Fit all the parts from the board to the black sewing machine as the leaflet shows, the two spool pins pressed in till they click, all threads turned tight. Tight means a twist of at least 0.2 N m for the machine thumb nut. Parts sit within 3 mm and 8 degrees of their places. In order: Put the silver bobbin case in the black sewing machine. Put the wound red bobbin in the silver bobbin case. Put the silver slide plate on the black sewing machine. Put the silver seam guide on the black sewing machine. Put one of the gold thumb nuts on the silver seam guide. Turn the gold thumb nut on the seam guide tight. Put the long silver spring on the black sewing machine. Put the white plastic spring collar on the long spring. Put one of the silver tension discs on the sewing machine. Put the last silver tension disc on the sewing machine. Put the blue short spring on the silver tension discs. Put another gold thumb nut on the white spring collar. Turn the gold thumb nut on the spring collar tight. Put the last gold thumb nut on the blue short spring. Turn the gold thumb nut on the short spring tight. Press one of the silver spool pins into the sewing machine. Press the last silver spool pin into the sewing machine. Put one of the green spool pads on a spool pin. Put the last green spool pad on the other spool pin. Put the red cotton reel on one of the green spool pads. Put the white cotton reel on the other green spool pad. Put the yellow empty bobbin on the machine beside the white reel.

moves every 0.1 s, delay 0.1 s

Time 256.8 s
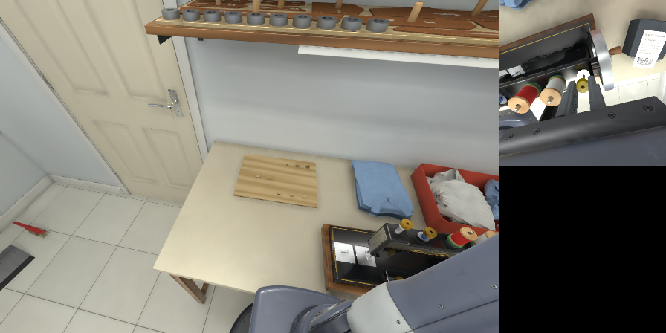C548 R658624301500600500599500484019e585536270

R499505500
R500504500
R500504501
R500505500
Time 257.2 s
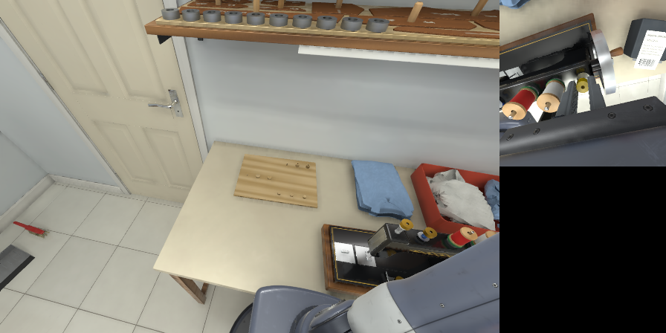C548 R658626301500600500599500484019e585537270

R499507500
R499508500
R499508500
R499505500
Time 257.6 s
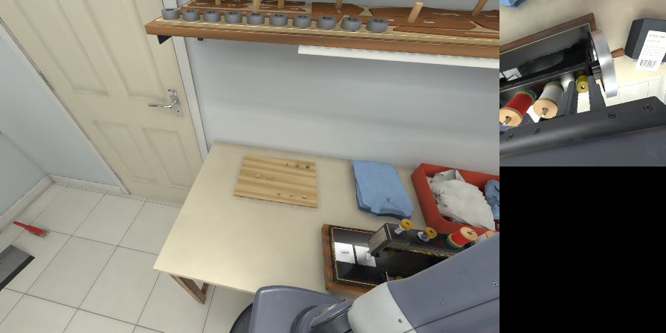C548 R658629301500600500599500484018e586537271

hold
hold
R499500500500500500508
hold
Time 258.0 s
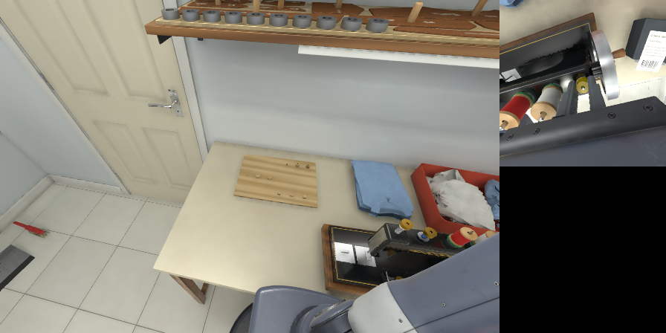C548 R658630301500600500599500484018e587538271

hold
hold
R500492500
R499480500
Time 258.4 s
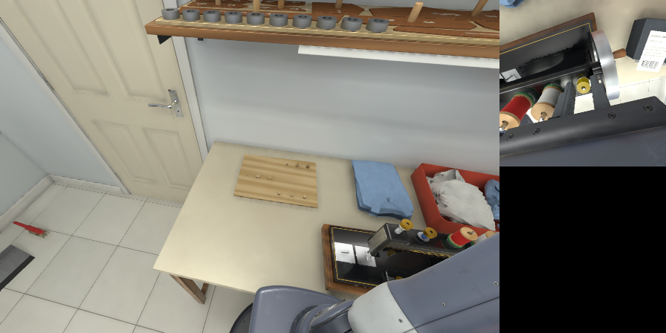C548 R658630301500600500599500484026e587538271

R494467499
R486457499
R474456500
R463463501
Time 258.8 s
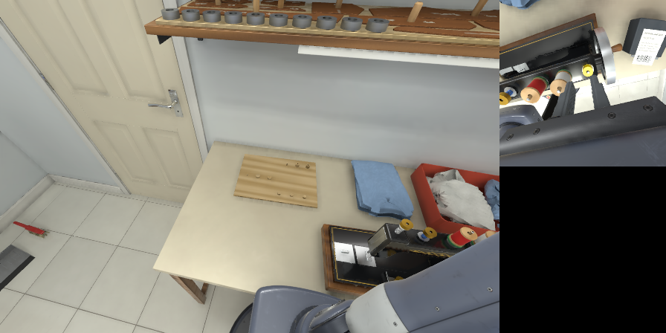C548 R654615301500600500599500484026e581534269

R456468501499500500533
R454470501
R459474500
R469480500
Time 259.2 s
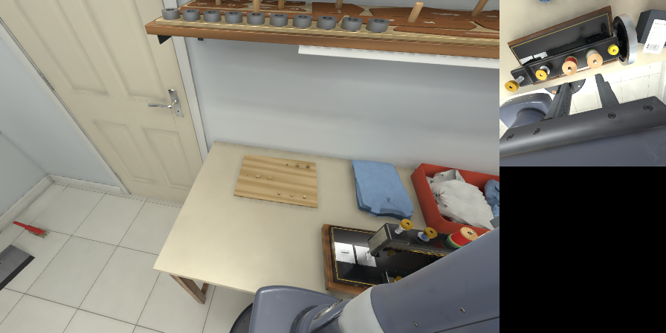C548 R636601302501600499599499484046e564528264

R481488500
R492495500
hold
hold
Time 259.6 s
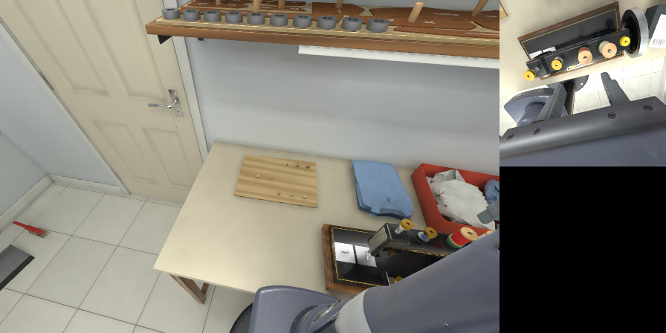C548 R629597302500600499599500484059e556526260

hold
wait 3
R501500499
hold
hold
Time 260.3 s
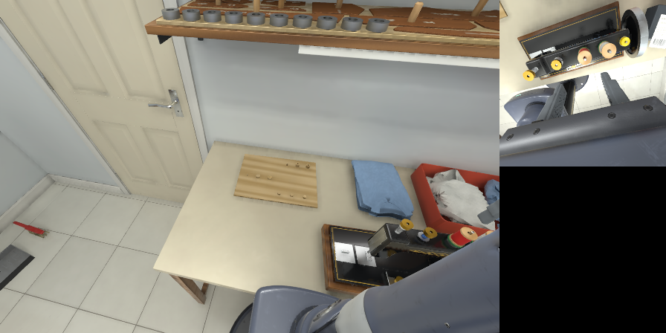C548 R629597301500600499599500484059e556526260

hold
hold
hold
hold
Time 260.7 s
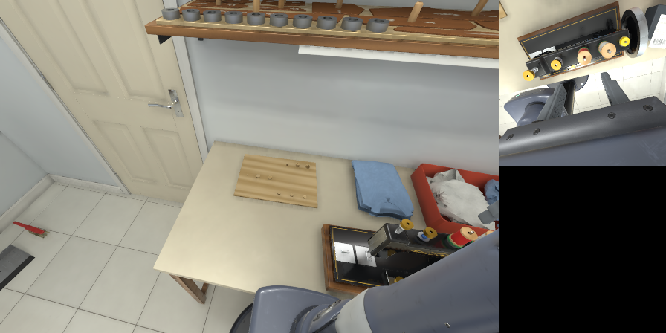C548 R629597301500600499599500484059e556526260

hold
hold
hold
